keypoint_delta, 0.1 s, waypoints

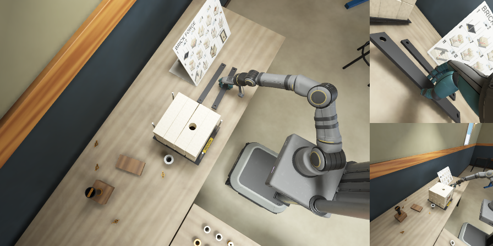R 227 1197 547, 0 100 0, -88 0 48, 25, tips 13 20 104, 19 56 106, 3 57 105. Base. Camera 1243, 0 96 27, 100 0 0

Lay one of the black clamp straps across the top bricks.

R489391464483500500517500499t502523493i499485495m500494498 B499500500
